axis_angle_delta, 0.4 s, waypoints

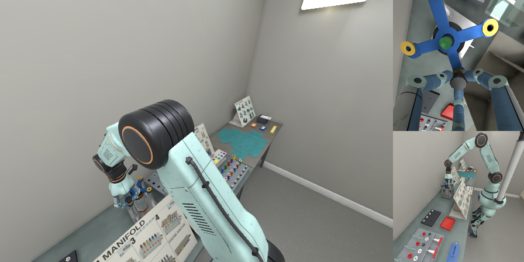R 492 96 219, 0 0 -100, -100 7 0, 24, tips 0 -20 146, 17 10 146, -18 10 146. Base. Camera 29 143 804, 57 -63 -53, -74 -67 0

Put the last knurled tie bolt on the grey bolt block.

position: 0.0 0.0 1.6; rotation: -0.79 -0.05 -0.62 0.1; gripper: 0.9; thumb: 0.0 1.2 -0.5; index: -1.6 -0.8 -0.8; middle: 1.6 -0.9 -0.8
base: 0.0 0.0 0.0
